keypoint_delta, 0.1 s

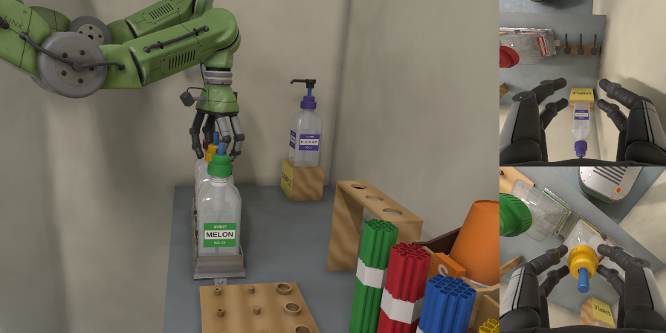R -65 202 813, 0 100 0, -72 0 69, 43, tips 19 -29 147, 18 30 147, -18 30 147, -18 -30 146. L -93 98 1114, 20 98 3, -16 0 99, 48, tips 18 32 146, 18 -32 146, -18 -32 146, -18 32 147. Base. Camera 1156, 1 27 96, 100 -5 0

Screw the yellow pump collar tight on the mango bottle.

R500500500512499529489499471t500500500i500500500m500500500r500500501 L500500500500500496499500504t500500500i500500500m500500500r500500500 B500500500
